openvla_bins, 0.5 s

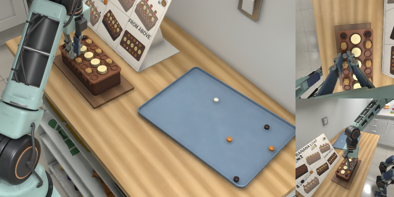R -247 -158 1480, -10 62 78, 68 -53 51, 15. Base. Camera 1066, 0 -69 -72

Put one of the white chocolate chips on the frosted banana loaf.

128 128 129 128 129 127 56 128 128 128
